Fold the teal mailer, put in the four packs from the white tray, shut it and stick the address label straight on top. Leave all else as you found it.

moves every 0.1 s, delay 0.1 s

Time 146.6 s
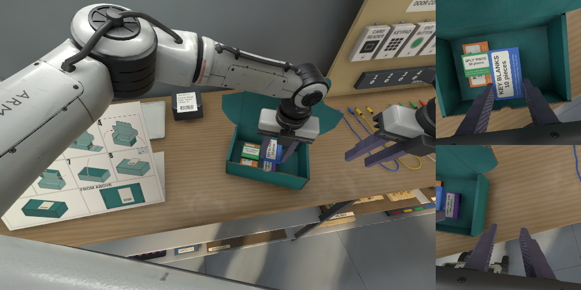C551 R591600316492597521595514473040e634536237 L544618330503599510597500474049e472528309 E510552

L501531500
L500524500
L500515500500500500512
L500507500
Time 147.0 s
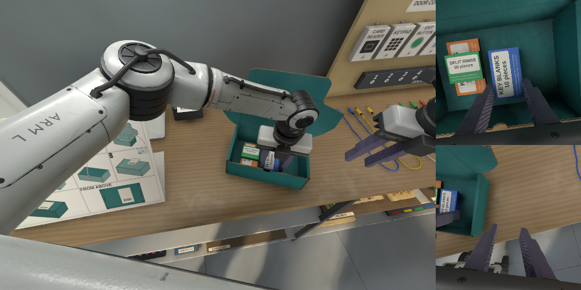C551 R591600316492597521595514473040e634536237 L545631329503599510597500474049e475537307 E510552

hold
hold
hold
hold
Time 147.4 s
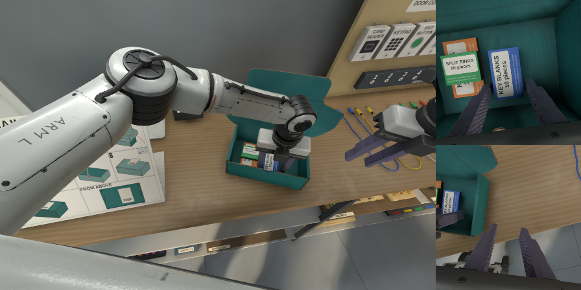C551 R591600316492597521595514473040e634536237 L545633330503599510597500474061e475538307 E510552

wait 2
L500484503e498486501
L499468505
L496463506
L493466505
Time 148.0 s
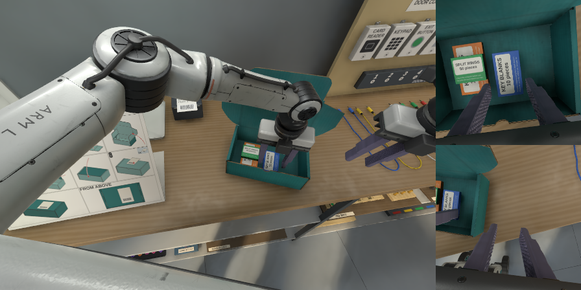C551 R591599316492597521595514473040e634536237 L545623331503599510597500474061e474533308 E510552

L488469506
R500499500500498501500 L484471506500502500479
R498494501502488502500 L477470507500512498500
R496487502504478503500 L469468509500522496500e453480510
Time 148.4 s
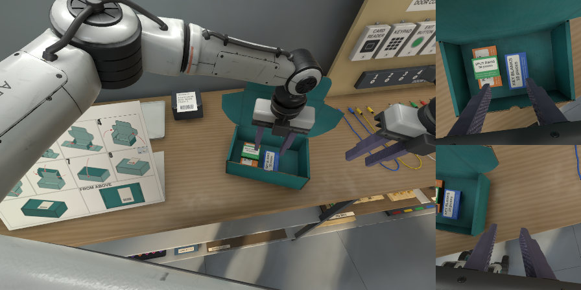C551 R591599316490597521596515477040e634536236 L539610334504599510596499471061e467525310 E510552

R493476504505473503500 L457467512499527495500e440481508
R491467506505472504500 L447466514499528495500e433487504
R490461507505472504500 L441467516500528495500e430493498
R490458508505472504500 L440469517500528495500e433497492
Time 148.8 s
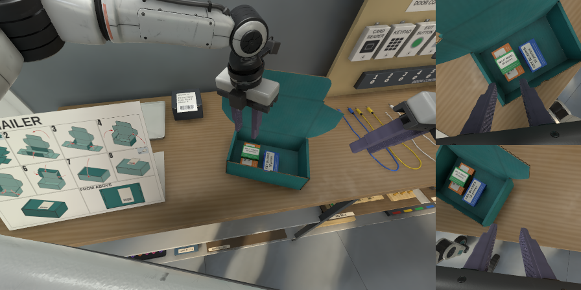C551 R588587318476595521596520517040e635534235 L519595339515599507576493436040e442517314 E510552

R490458509505472504500 L443472518499528495500e445502490
R489460511505472504500 L448476520499528496500e459505490
R489467512505472504500 L460484521499528496500e476509494
R490474513506473504500 L475490522500527495500e492509499
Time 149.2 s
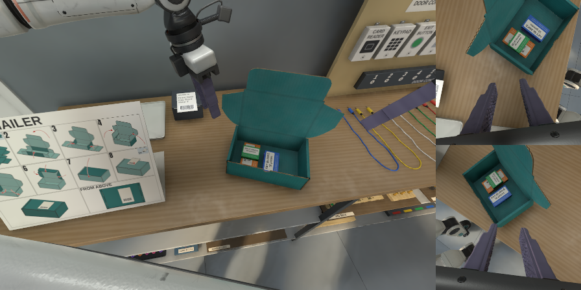C551 R584569322462591515579523557040e632531243 L496583348524597498543488410040e417517310 E510552

R491480519509476505500 L490495523503525494500
R490486526513480506500 L502498524505523493500
R489489534515481507500 L513500526506522492500
R488490541515481507500 L521501527507522492500
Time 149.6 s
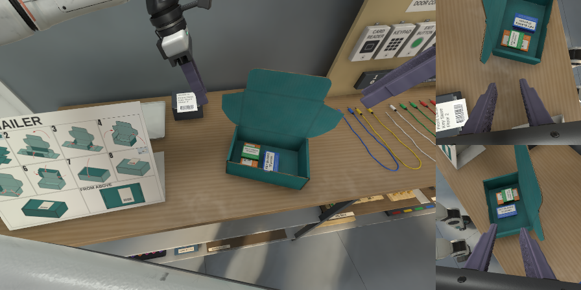C551 R579561332450586514552517583040e628530252 L493581358532594492506489401040e417522311 E510552

R488492547514481507500e474497536 L529502529507522492500
R488495546514483506500 L532502528506520492500
R493497529509490504500 L522501517504512495500
R498500510504497501500 L509501506
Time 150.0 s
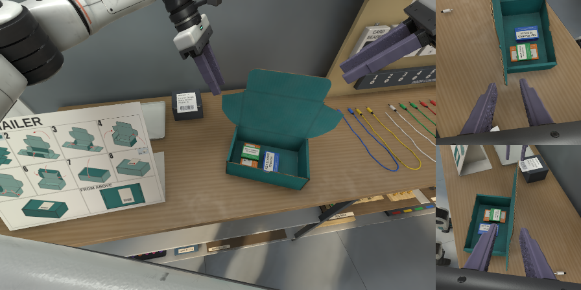C551 R574559350438577515527503596040e617530267 L505582369540591487475498403040e434527314 E510552

L501499501
L500499500501500500500
hold
hold
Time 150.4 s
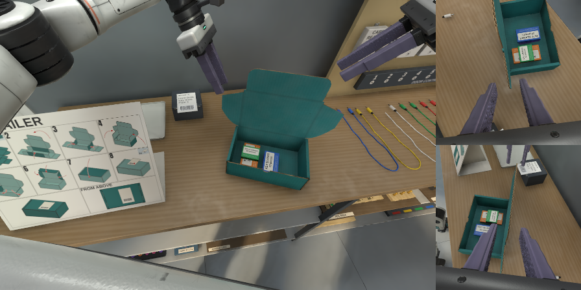C551 R574558351438577516526501597040e616530269 L506582370541591488473500404040e437527315 E510552

hold
hold
R500499500
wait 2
R500500499
hold
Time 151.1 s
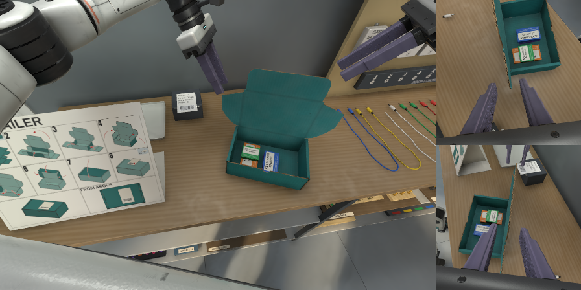C551 R574558351438577516526501597040e616530269 L506582370541591488473500404040e437527315 E510552

hold
R490512503 L506514498
R481523505 L511526497
R479526505 L512528497
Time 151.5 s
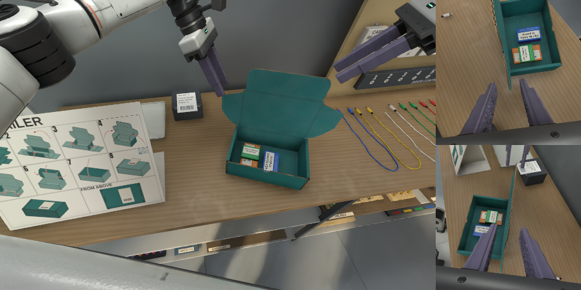C551 R571562352438577516526501597040e616531269 L508586369541591488473500404040e437528315 E510552

R484520504499500500500 L510522498
R489513503 L507515498
R493509502500500500460 L504510499500500500460
hold
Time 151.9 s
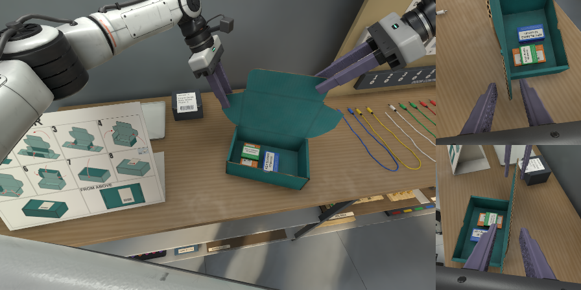C551 R565569354438577515526502597040e614536271 L511595368541591488473500404040e440534315 E510552

R499501500 L501501499
hold
L500500500
hold
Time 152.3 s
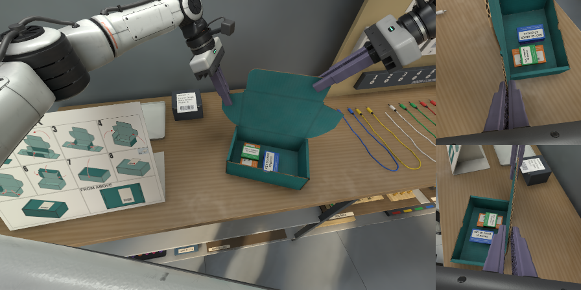C551 R564570354438577515526502597003e614536271 L512595368541591488473499404002e440534315 E510552

R500500499501500500500
R500501496510499498500 L500500500501499500500
R499502493520499495500e529506467
R498504489527500493500e534510455 Le497497501
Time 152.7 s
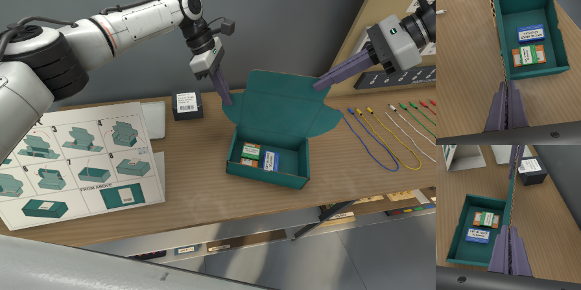C551 R564570353440577524526491596002e617537267 L512595368541591489474500404002e439534315 E510552

R498505488530499492500e531511451
R499507489533499490500
R499510489537499489500
R499511490535499490500
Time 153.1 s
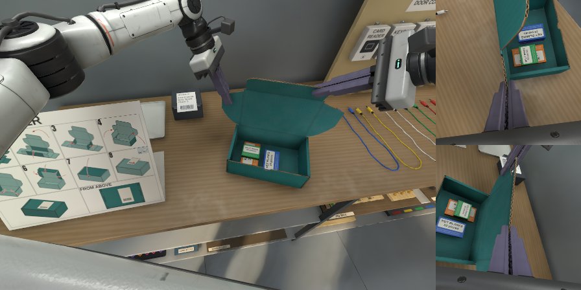C551 R563571348450564559523444580002e630541246 L512595368541591490474501404002e439533315 E510552

R499510492528499491500
R499509495523499493500e503514476
R499509496522500493500e500522479
R499508496521500494500e496529482
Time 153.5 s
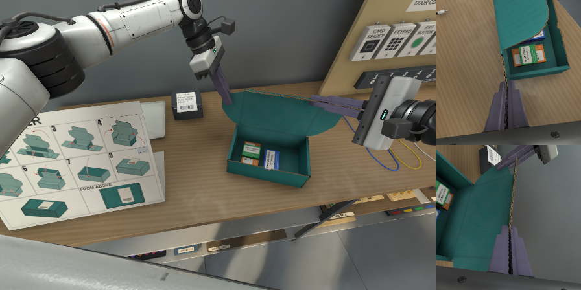C551 R562575345456538581514413548002e635546229 L512595368541591490474501403002e439533315 E510552

R499508497519499494500e493534483 L499500499
R498507498519499494500e489539483
R498507498519500495500e482547481
R498507499522500494500
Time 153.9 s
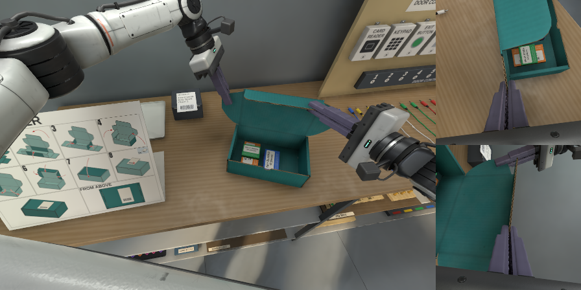C551 R562578344458516589506402520002e632561221 L512595368541591490474501403002e438533315 E510552

R499509500526499493500
R500509500527500492500
R500509500525501493500
R499507501520501494540
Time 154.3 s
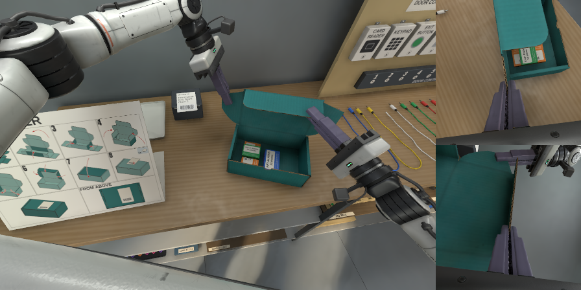C551 R562582343458487590496401483002e614588211 L512595368541591490474501404002e438533315 E510552

R499504501510501496540
R499501500503501499540
R499500500500500500538
hold
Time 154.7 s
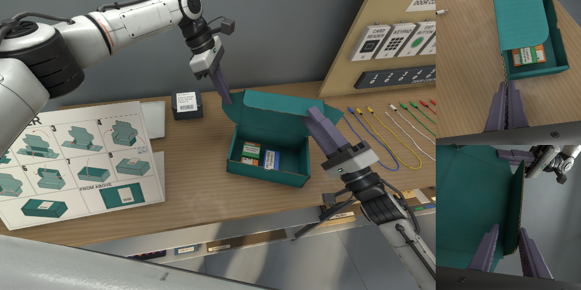C551 R562583343457476587492405470042e601598210 L512595368541591490474501403002e438533315 E510552

R500500501
hold
hold
R501499498495500501505
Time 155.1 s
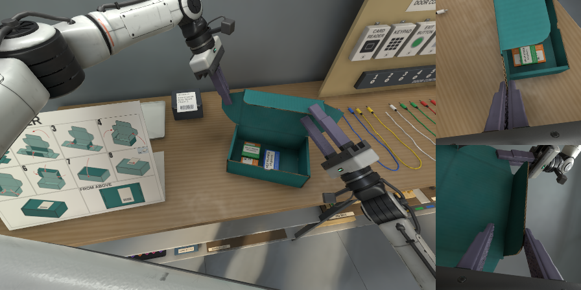C551 R562583344457476587492405470051e602598211 L512595368541591490474501403002e439533315 E510552

R503494493483500504500
R504489489473500507500
R507486485472500507500
R509486482474500506500e552420504
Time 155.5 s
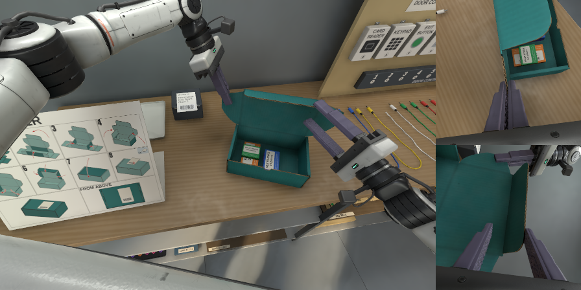C551 R563580340458498591500400497056e617585210 L512595368541591490474501403002e438533315 E510552

R510485481476500506500
R509485483478500505488
R509487490482500504500
R509488495486500504500
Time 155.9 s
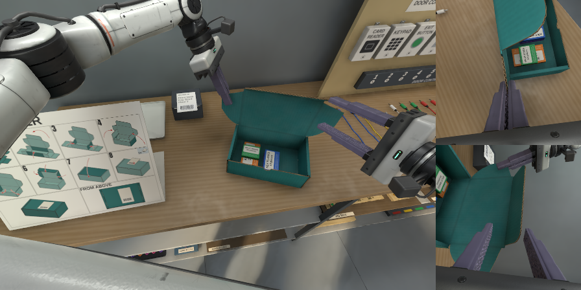C551 R567573333458525587508405531056e635550211 L512595368541591489474500403002e439533315 E510552

R507488497488500504500
R506488497488500503500
R504488497488500503500
R505489497486501504496
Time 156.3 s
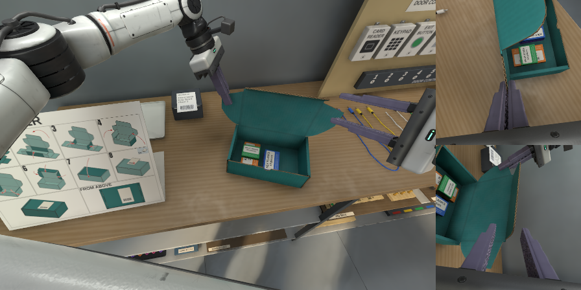C551 R570568331457539581513413549044e637539211 L512595368541591489474500403002e439533315 E510552

R514497501480505504500
R524505506474509503500
R529509511471512503500
R529511514470513503500
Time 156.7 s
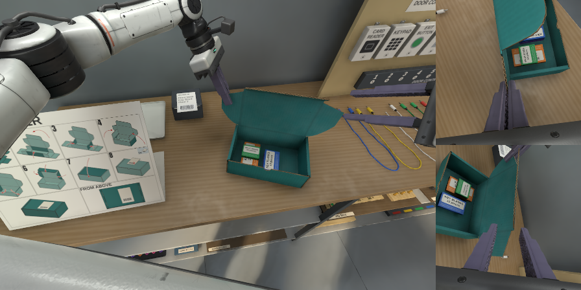C551 R578568333461561569523434572040e637540218 L512595368541591489474500403002e439533315 E510552

R526513515470513502500
R521514516471510502500
R514517520475502501500
R508520522478493501500
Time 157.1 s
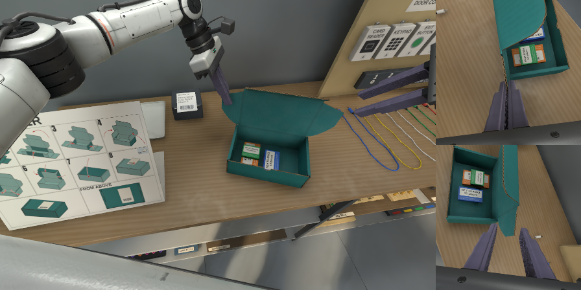C551 R588573339465584542537471588040e632545241 L512595368541591489474500403002e439533315 E510552

R504522519481489501500
R502523516483490501500
R497526511488493500500
R492531507
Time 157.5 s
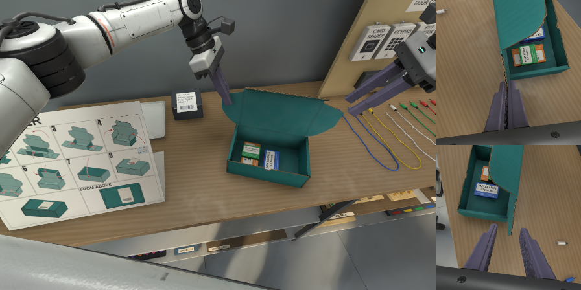C551 R589582347458590511523499597040e619543265 L512595368541591489474500403002e439533315 E510552

R490531504
R490526502501501499460
R492516502
R497507501
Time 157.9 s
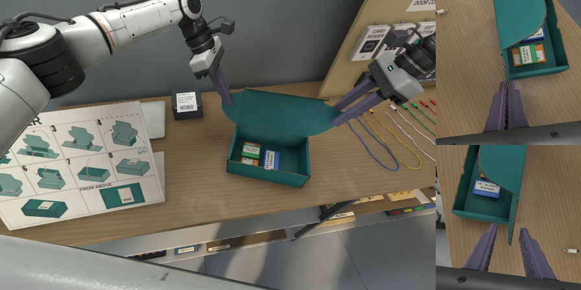C551 R585594348459591509522500598040e614547268 L512595368541591489474500403002e439533315 E510552

hold
hold
R500500500
hold
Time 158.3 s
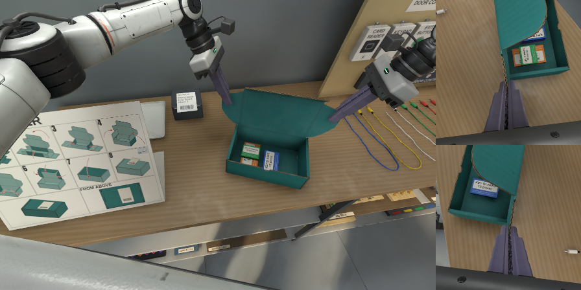C551 R584595348459591510522500597002e614548268 L512595368540591489474500404002e439533315 E510552

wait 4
L499500500
hold
hold
R498500495499516500500 L499500496500486500500
R496500490499531500500 L498500492500472500500
R495500488500531500500 L499500489500471499500e464490495
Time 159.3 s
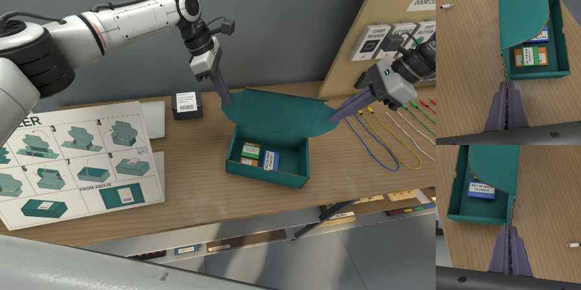C552 R584595347461591516538500592002e616549265 L511595367541591495488500401002e435532315 E510552

R496500491499525500500 L500500491499476499500
R496500494499523500500 L501500492499478500500
R495500495499523500500 L502500492499477500500
R493500494499528500500 L503500491499472500500
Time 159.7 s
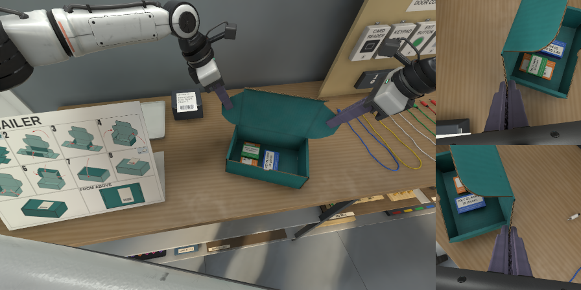C551 R581594343470591530570499571002e624552254 L512595363541591511525501403002e423528313 E510552

R490500493499534500500 L505500489499466500500e501480498
R490500494499533501500 L506500489499467500500e510479500
R492500496499527501500 L506500492499473500500
R492501498500523500500 L505501494500477499500
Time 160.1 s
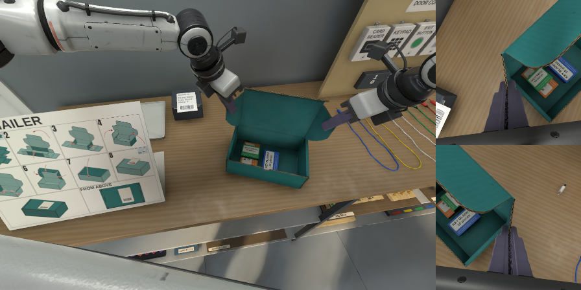C551 R578595341487590541595500532002e625553252 L514595359532590529566501425002e423521312 E510552

R492501497501522500500e494499510 L505501494501478499500
R490502494504525500500e494503508 L505503490504475498500e515501503
R489505491509529500500 L506505486509471496500e516519506
R489509488516526499500 L504510484515474493500e514522505
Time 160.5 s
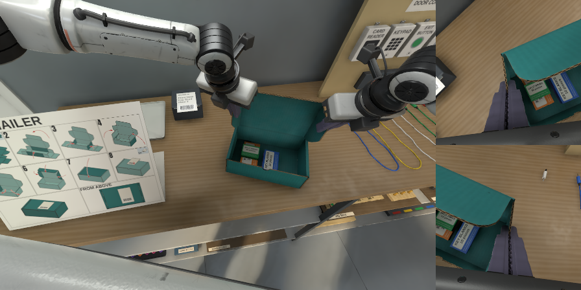C551 R573595339503588548600498496002e623554255 L516596355521588543588502453002e429518313 E510552

R492513485522516497500 L500513483521483491500e511521504
R495516484525508496500 L496516482524492492500e509525503
R497518484525503495500e504522473 L495518484525497493500e512529503
R498520486525501494500e501522475 L495521487525499493500e517536501
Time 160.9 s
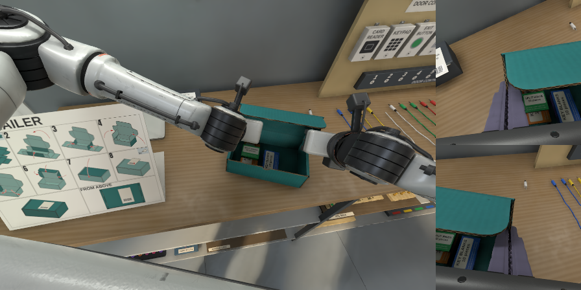C551 R570600333519565573597500474002e622563250 L516600348520565573596501473002e434528315 E510552

R499520488524501494500 L496521488524499493500e521540499
R499520490523501494500 L496521489523499494500
R499519492520500494500 L497519492521499494500e517547492
R499515495516500496524 L497516495516499495524e509542490
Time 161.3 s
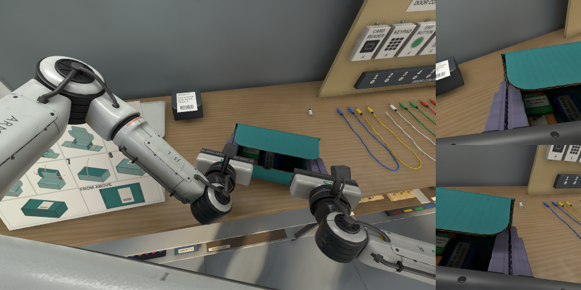C551 R568609328525532591597500474002e621574240 L515609343525532591596500473002e443545314 E510552

R499509497509500498500 L498509497509499498500e503525493
R500503499 Le501509497
hold
hold
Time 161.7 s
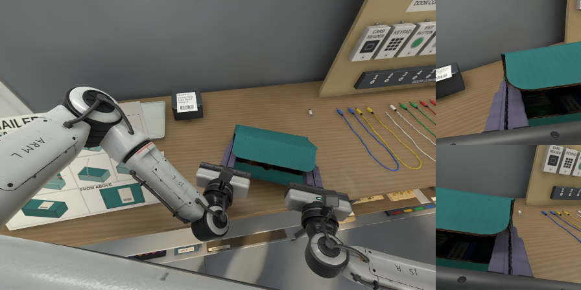C551 R568612327525520595597500474012e619579237 L515612342526520595596500474002e445556311 E510552

L499501500
hold
hold
R499499495 L499499495
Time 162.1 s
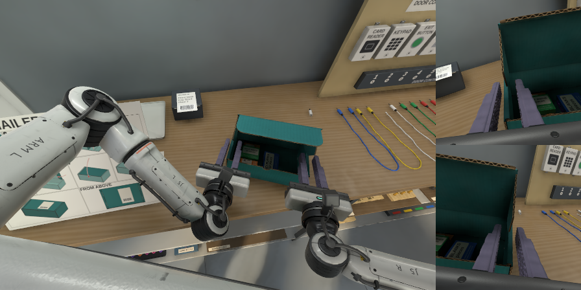C551 R568612327525521594597500474026e619578237 L515612342525521594597500474026e445556312 E510552

R494495478 L494495478e489516495
R495493466496500501500 L488493468496500501500e475525491
R507496473484501504500 L479496480484499504500e459510494
R520499485473501506500e522471487 L475499496474499507500e450486501
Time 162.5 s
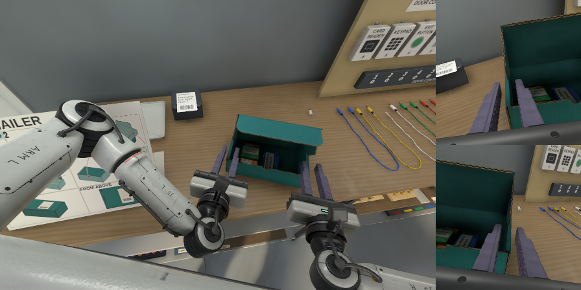C551 R567610317525527593597500474026e620578234 L511610332525527593597500474026e440562310 E510552

R523497495471500507500e523465491 L478497507472500507500e450478499
R522495500474500507500e520463499 L481494512474501506500e455483495
R522493503475500507504 L482493514475501506514e463488492
R523491510477499509500 L487484512478503508500e478480498
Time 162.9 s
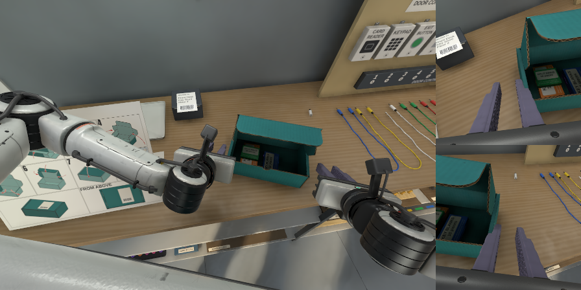C551 R577608316520563575597499474026e629564231 L501608336520564574597500474026e419556309 E510552

R523486520480499512500 L494474508481508511500
R522484527481499514500 L499466504481511513500
R517485535480498516500 L499462502480512514500
R509488540481497518520 L501460499481515514530
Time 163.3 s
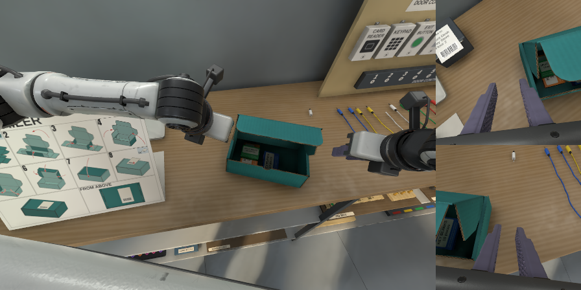C551 R587602325506585552596509474026e633551233 L499596339514585550592507462040e414543310 E510552

R498494540486496519500 L507464496486522513500
R491501539491496519500 L513469496492527512500
R489507538493496519500 L520473496495529511500
R489510537493496519500 L525478497495529511500
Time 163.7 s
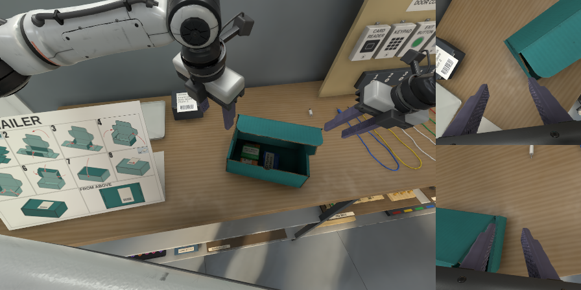C551 R586599343477591534592532477046e627552249 L503581338509595530571515432070e421531313 E510552

R489512533494496518500 L529484497495529511500
R487514527495496518500 L531490497496529510500
R483516522498498516500 L532495496498528508500
R477520518500499514500 L534499497500527506500e533491499
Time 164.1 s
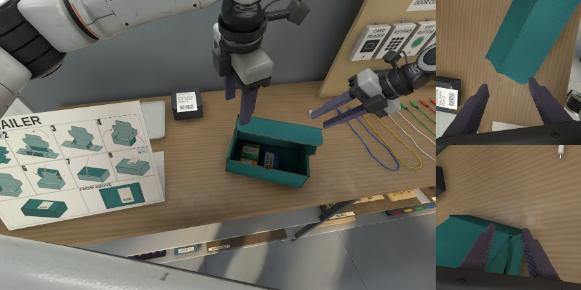C551 R580604357450583524581555479046e616555264 L515574336505598520533517407070e437525315 E510552

R469525515502499513500 L537501497500527505500e535492497
R460529512502499513500 L541501497501526504500e539497496
R454533508502499513500 L543502495501526505500e543499493
R454532504502499511500 L540503495500524504500e541499491
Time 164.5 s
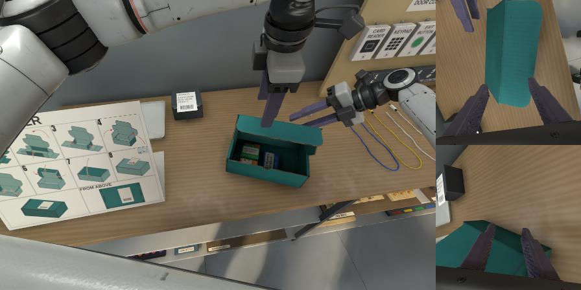C551 R565615363433570524568571482046e605562271 L532575335505598518492518402070e453522313 E510552

R472521501501500507500 L525502498500514502500
L508500500501505500500
hold
hold
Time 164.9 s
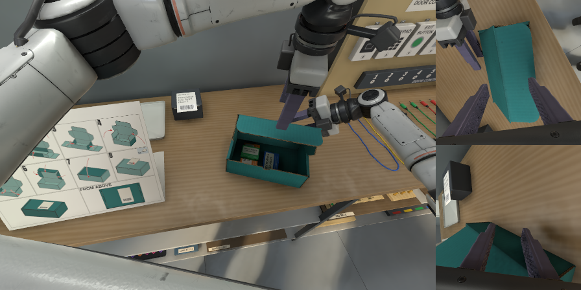C551 R555622364427564525561577483046e598568273 L541575334504599517474517405070e465522311 E510552

R495505498 L500508501
R490508496 L499515500500499500500
R490508496 L499516500
R494504497 L499513500
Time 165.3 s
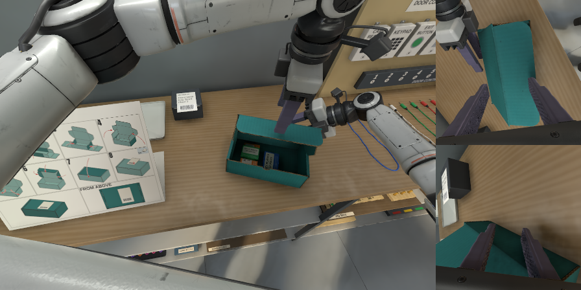C551 R552624362427564524562577483046e598570272 L541579334504598517475517405070e464524311 E510552

R497502498 L500511500
R499501499 L500511499
L500517498
L499523496
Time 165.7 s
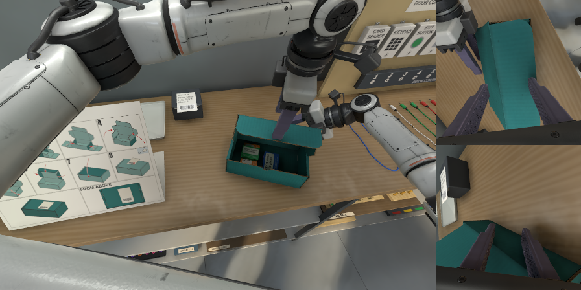C551 R551625362427564525562577483046e598571271 L541585334504598517475518405070e464526312 E510552

L499526497
L500525499
L500524502
L501523504e500507500
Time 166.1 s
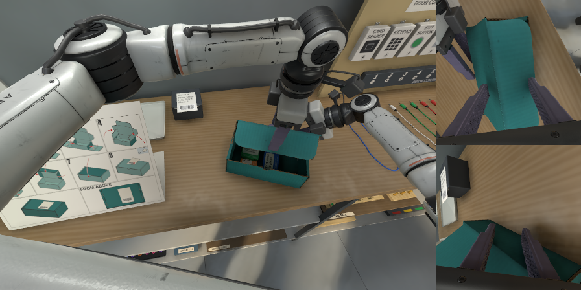C551 R551625362427564524562577483046e598571271 L540595332504598517475517405070e463532312 E510552

L501521504e501506500
Re501498500 L501518504e501509499
R500500500500500500500 L501516504
L501515504
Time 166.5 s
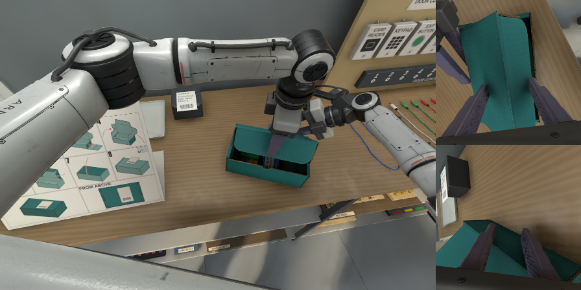C551 R551625362427564524562577483046e599571271 L541603334504599516475517405070e463536312 E510552

L500514503
L500513503
L500512501
L499511499
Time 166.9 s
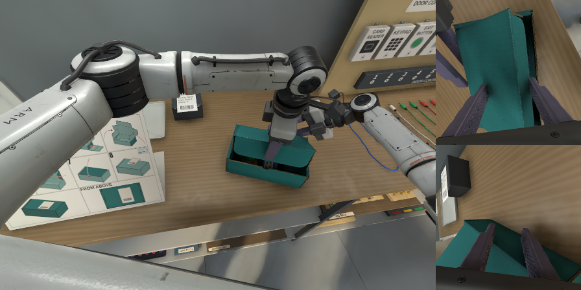C551 R551625362427564524562577484046e598571272 L541608335504598517474518405071e464539312 E510552

L499511498
L499511497
L498511496
L498511495498500500503
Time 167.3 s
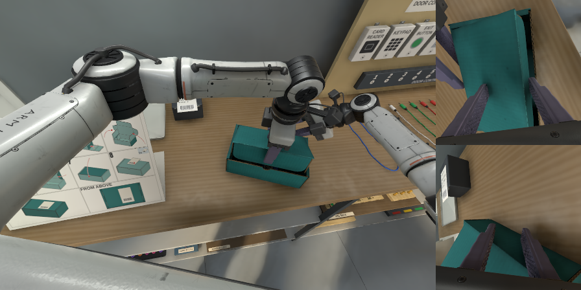C551 R551625362427564524562577484046e598571272 L541611333505598518475519405071e463540312 E510552

L498509495493500501500
L498507495489500503500
L499506496487500504500
L499506495487500503504
